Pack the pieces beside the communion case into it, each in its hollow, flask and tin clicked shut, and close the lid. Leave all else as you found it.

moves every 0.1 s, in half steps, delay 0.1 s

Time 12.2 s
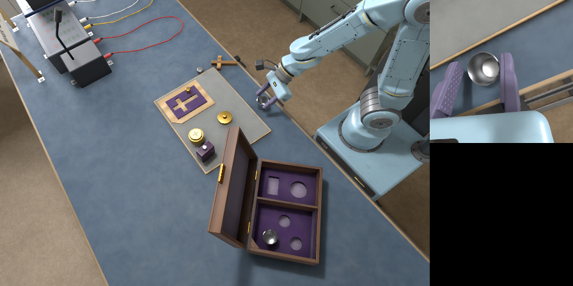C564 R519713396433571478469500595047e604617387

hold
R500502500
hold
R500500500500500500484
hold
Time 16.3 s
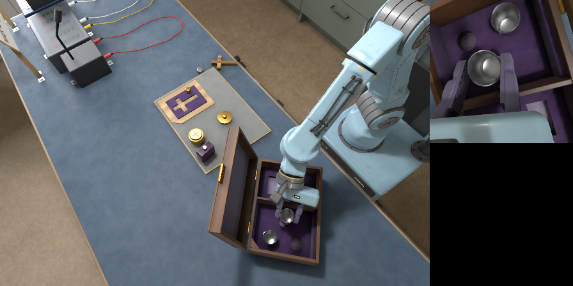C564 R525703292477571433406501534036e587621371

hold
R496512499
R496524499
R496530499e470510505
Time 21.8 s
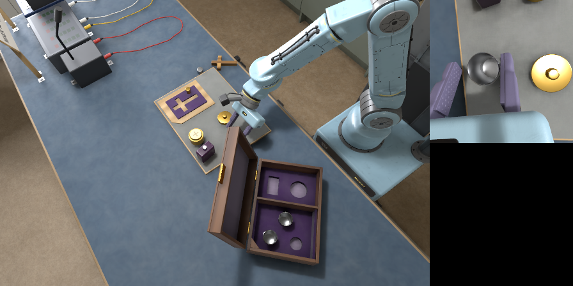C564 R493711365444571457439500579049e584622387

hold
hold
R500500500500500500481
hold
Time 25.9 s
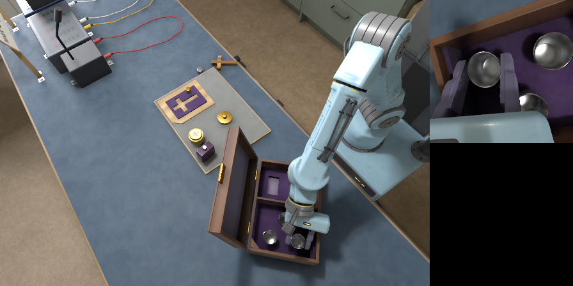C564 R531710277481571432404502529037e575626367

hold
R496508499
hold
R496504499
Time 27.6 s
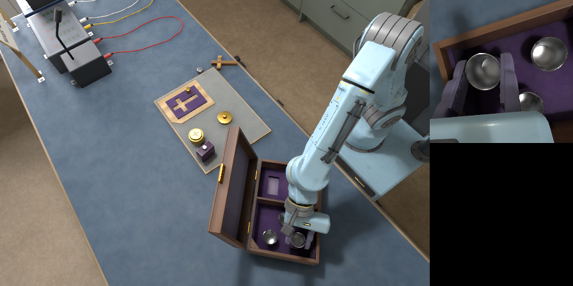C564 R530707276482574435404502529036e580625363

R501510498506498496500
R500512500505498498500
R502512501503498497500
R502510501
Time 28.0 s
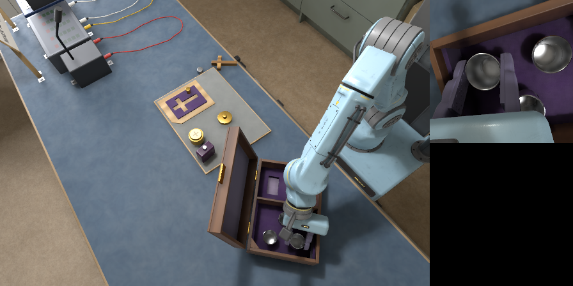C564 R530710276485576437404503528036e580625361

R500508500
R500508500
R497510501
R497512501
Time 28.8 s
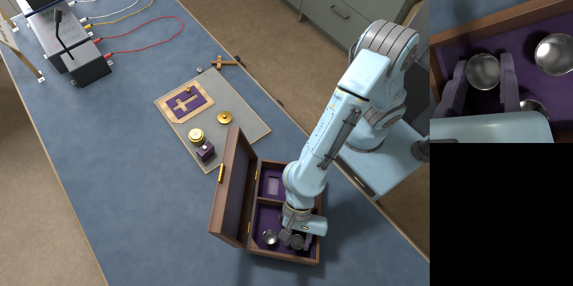C564 R530712276485576437404504527036e578626361

hold
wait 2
R497488501
R497478501
R499474502
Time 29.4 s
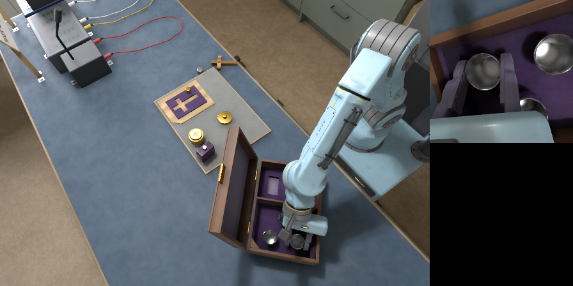C564 R530710276485576437404504528036e580625361

R500478500
R501486498
hold
R500500500
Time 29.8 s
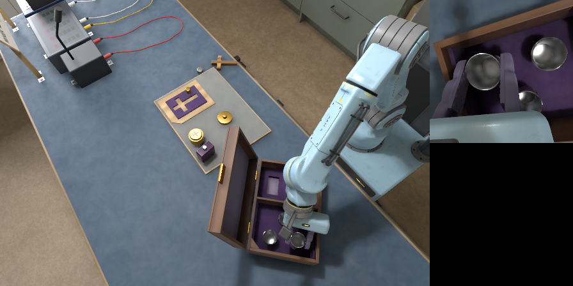C564 R530706276485576437404504528036e582624361

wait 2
R500504500
R500510500502502501500
R500512500
R503512499
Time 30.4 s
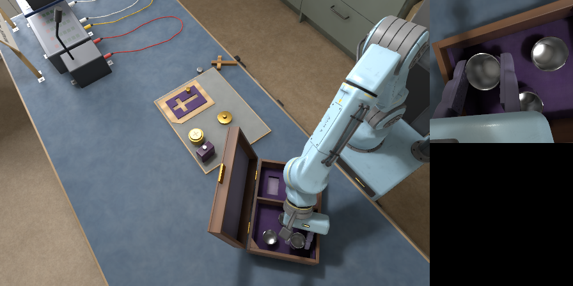C564 R530708276484577438404503528036e582625360

R502510501
R500510500502502501500
R500510500
R501512498
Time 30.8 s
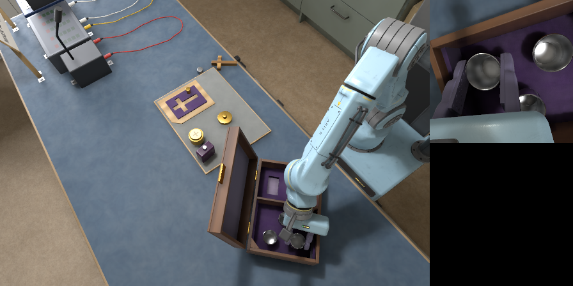C564 R530710276483577439404503529036e581625360

R500510500
R500510500
R499510502
R500510500
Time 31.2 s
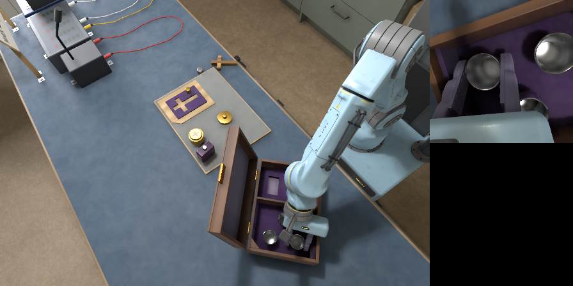C564 R530712276483577439404503529036e579626359

R500508500
R500500500
hold
hold
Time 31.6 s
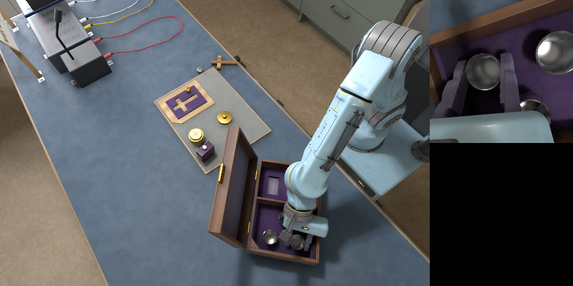C564 R530713276483577439404503529036e579626359

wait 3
R498500499500500500510
R497500501500500500504
hold
hold
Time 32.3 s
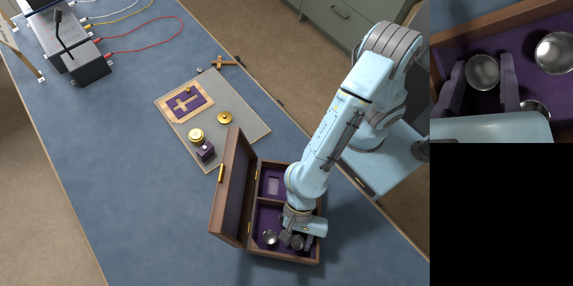C564 R530713276483577439404503529040e579626359

hold
R500498500
R497496501
R497478501
R497452501500500500515
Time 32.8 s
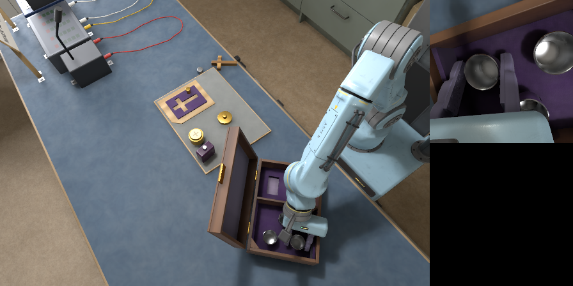C564 R530712276483577439404503529040e580625360

R503436520499504502500
R505436547499510502500
R510454575497516501500
R509480594497518501500
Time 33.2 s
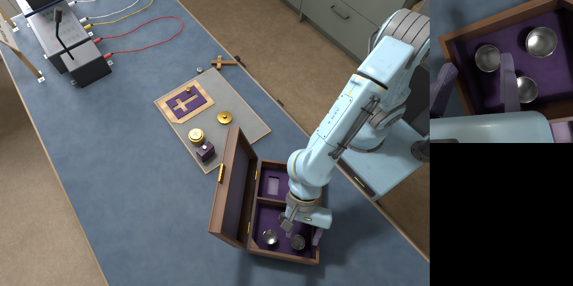C564 R531699283480577439406502534055e593620367

R502494606497520503500
R492498604497520503500
R481500604497520501500
R472502601499520502500
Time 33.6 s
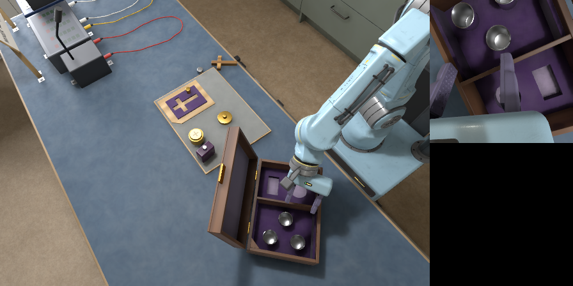C564 R530697306469574441412502548055e605617376

R465502600499522504500
R461500601497522503500
R459500600497522503500
R459500600499522504500
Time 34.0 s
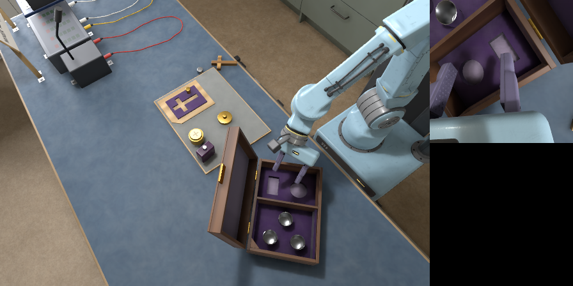C564 R523697329459573445421501561055e609616379

R461500601499522504500
R459500600499522504500
R455500598497522503500
R448500596497522503500
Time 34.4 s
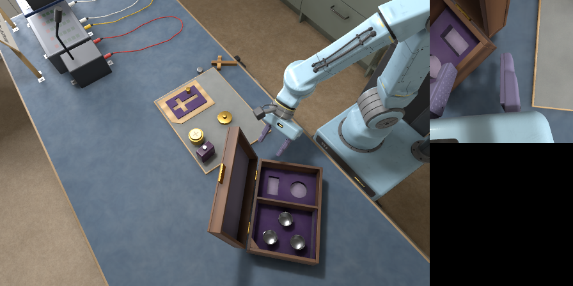C564 R514697351448570451432501573055e607616381

R439500590499522502500
R431500583499522502500
R427506577499520504500
R428516575499520504500
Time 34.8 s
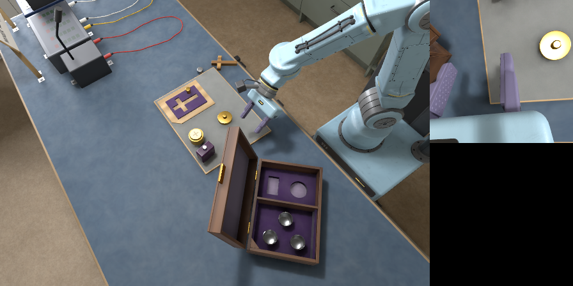C564 R500697370440569460445501583055e597618384

R439528569499518504500
R455536560500514504500
R470536549501510503500
R482530536499508502500
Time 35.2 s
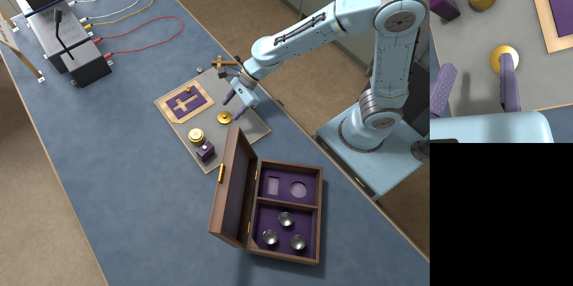C564 R489704385434567467455500589055e585621386

R492518521
R497508507
hold
hold
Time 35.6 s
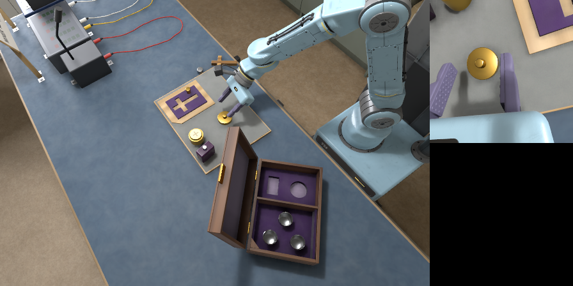C564 R487707389433567468457500590055e582622387

R503512482500502500494
R503524465500502500477
R503530465
R503528475500500500478
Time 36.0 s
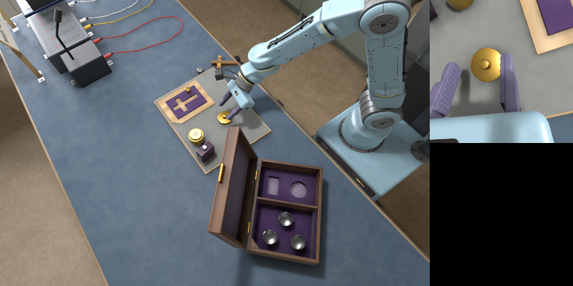C564 R487711384432567469458500591038e581623386

R501522486
R502516494
R501508498
hold
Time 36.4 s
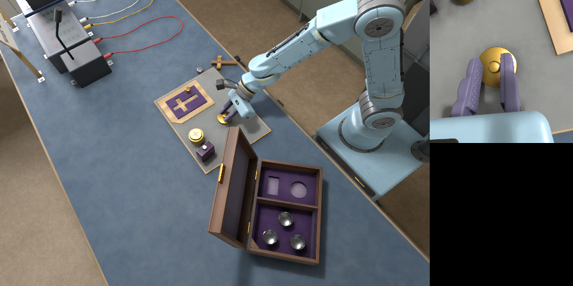C564 R488715381432567469458500591022e579623386

hold
R500502500500500500478
hold
hold
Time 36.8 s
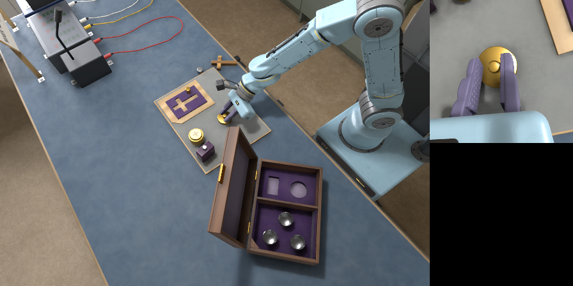C564 R488715381432567469458500591019e578623386

hold
hold
hold
hold
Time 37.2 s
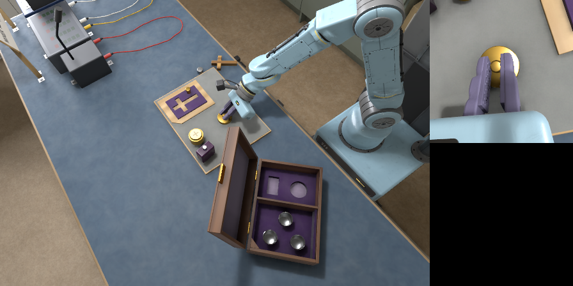C564 R488715381432566469458500591012e579623386

hold
R497482501
R494460498500498500500
R489438489
R478432479500498500500
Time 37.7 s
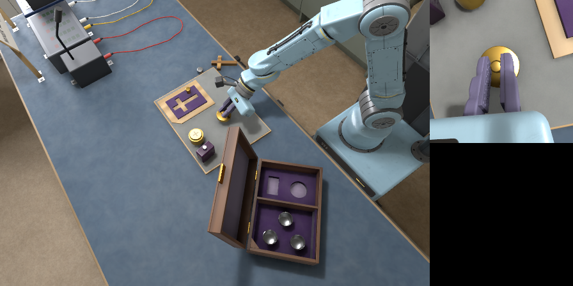C564 R486707380432566468457500590012e583622385

R459448463500496500500
R442476450500494500500
R443498448
R453508456500498500500e459516495
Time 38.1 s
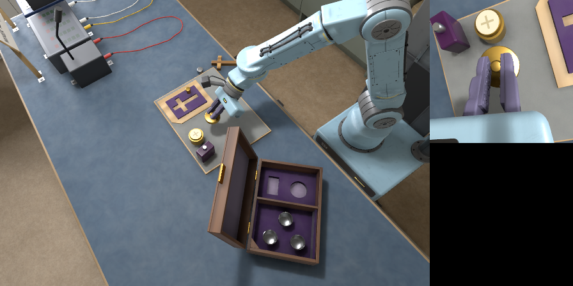C564 R476701370434567466455500589012e578623382

R465514469499498502500e464516499
R474516479499498502500e473512498
R488510487
R497502497
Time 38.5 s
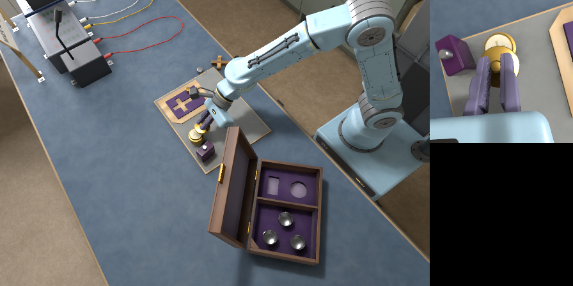C564 R470703365434566465453500589012e572626382

hold
hold
R484502492
R470504484
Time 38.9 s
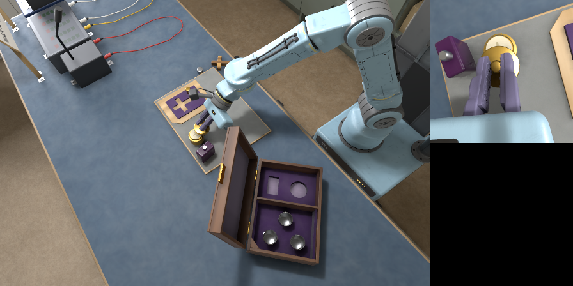C564 R469703365433566465453500589012e571627381

R472508485
R481506493500500500500
R491508496
R498508499
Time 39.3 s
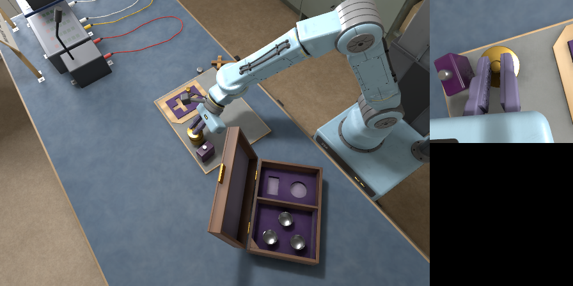C564 R464705362434566465453500588012e567629380

R500510500
R500512500
R500512500
R500510500
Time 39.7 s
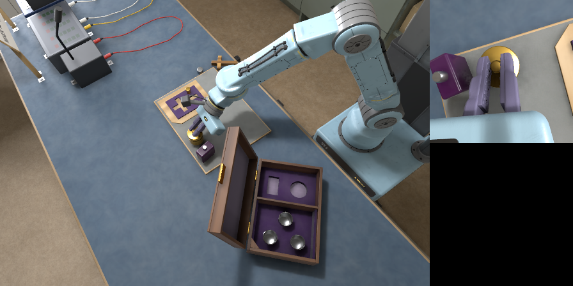C564 R464707362434566465453500588012e566629381

R500510500
R500512500
R500516500
R500520500
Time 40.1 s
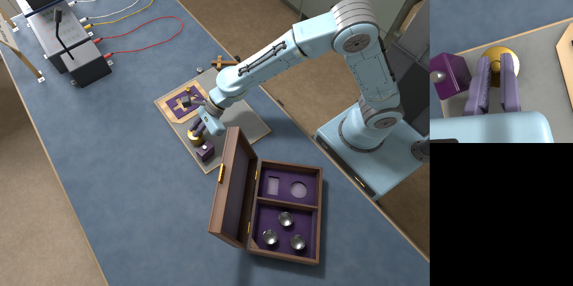C564 R464708362433565465453500588012e566630381

hold
hold
R500486500501498498500
R503452499500496500500
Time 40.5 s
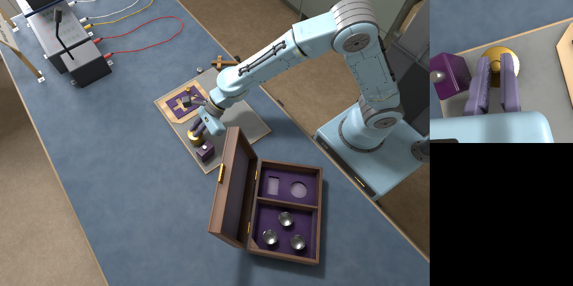C564 R464707362434566464453500588012e566629381

R519416496499490502500
R539410498500486500500
R567428498500484500500
R592452495500482500500
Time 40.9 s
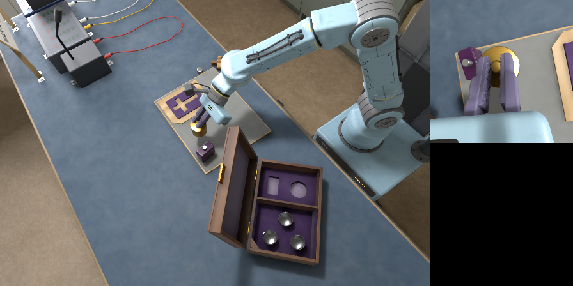C564 R472690362437565458445500584012e579623381

R607476495500480500500
R611492492500480500500
R612500483498480499500
R611500474498478499500
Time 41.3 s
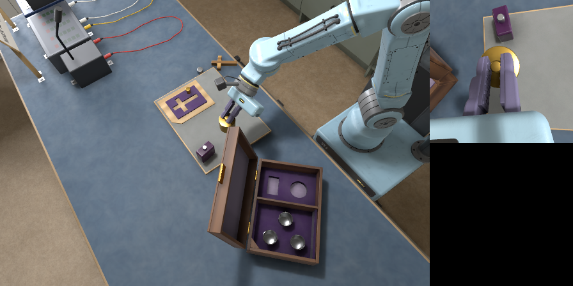C564 R496687360443565449433500575012e598618382

R609500463500478500500
R605500455500478500500
R602502447501478498500
R600502442501478498500
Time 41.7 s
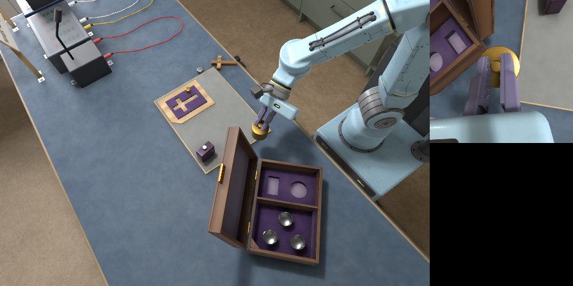C564 R519687350452565441422500563012e615616382

R597500437500478500500
R596500436500478500500
R586500428500478500500
R569502417499480497500
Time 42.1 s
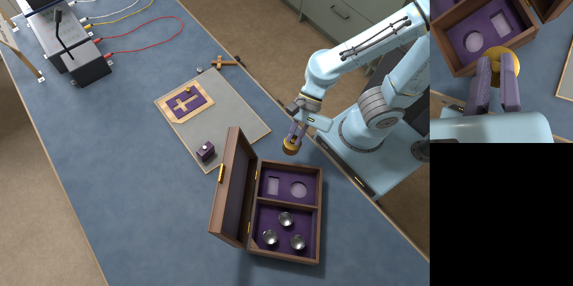C564 R539687335463565434413500549012e629616383

R527506408499482497500
R494514405500482500500
R479538427500484500500
R484556453498486499500
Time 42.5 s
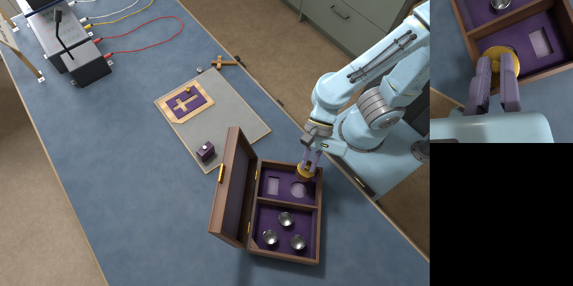C564 R541692317472566430407501538012e619616381

R489556479497490501500
R496544494
R500524500500498500500
R500508500
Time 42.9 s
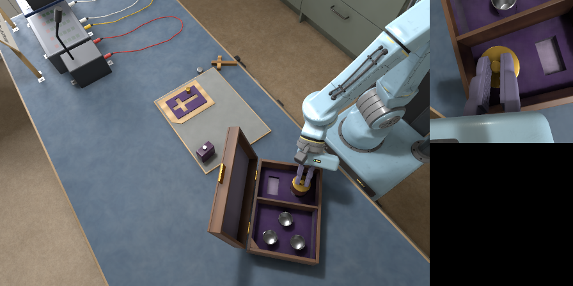C564 R540701314476565428406501533012e609616378

hold
hold
R499502502
R499506502
R500510500
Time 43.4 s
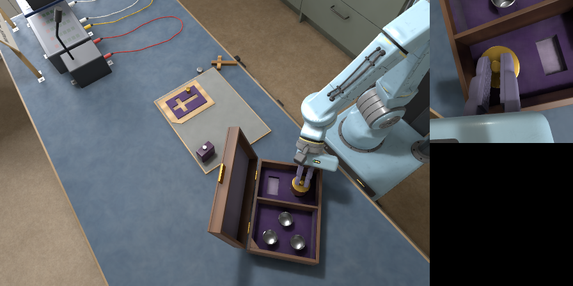C564 R540702314476565428406501533012e608616378

R500510500500502500500
R500510500
R499510502
R500512500
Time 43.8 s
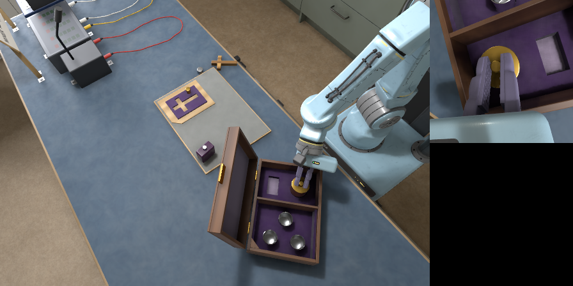C564 R540704314475565428406501534012e606616377

R500510500
R500512500
R500500500500500500500
hold
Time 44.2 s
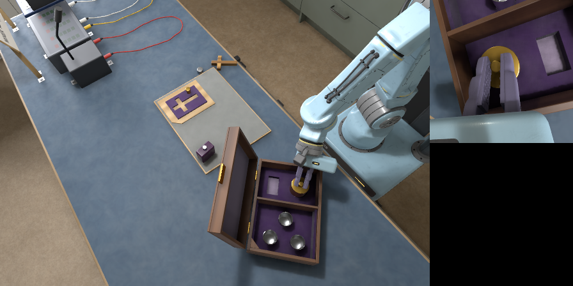C564 R540705314475564428406500533012e606616377

hold
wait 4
R500504500501500498500
R500510500
R500514500
